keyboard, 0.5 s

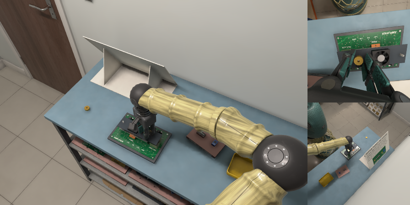R -55 911 553, 1 100 0, -60 1 80, 29. Base. Camera 997, -2 79 61, 100 3 0

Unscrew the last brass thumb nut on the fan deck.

> f1 e59
